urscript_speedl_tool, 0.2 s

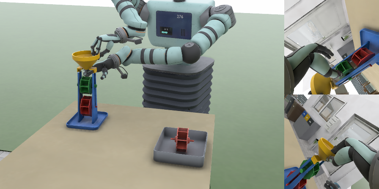R -166 302 1370, -44 86 -24, -79 -50 -34, 0, tips 11 33 103, 18 42 106, 2 46 106. L -187 404 1439, -16 27 -95, 99 0 -17, 52, tips 13 -6 105, 18 -71 105, 3 -71 105. Base. Camera 1366, 1 31 95, 100 -3 0

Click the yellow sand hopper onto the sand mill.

speedl(in_tool([0.002, 0.003, -0.002, 0.09, -0.07, 0.17]), a=5) # right
rq_move(255) # right
set_thumb([0.005, -0.001, 0.000]) # right
set_index([0.000, -0.005, -0.003]) # right
set_middle([0.000, 0.000, 0.000]) # right
speedl(in_tool([0.000, 0.000, 0.000, 0.00, 0.00, 0.00]), a=5) # left
rq_move(89) # left
set_thumb([0.000, 0.000, 0.000]) # left
set_index([0.000, 0.000, 0.000]) # left
set_middle([0.000, 0.000, 0.000]) # left
set_base([0.000, 0.000, 0.00])
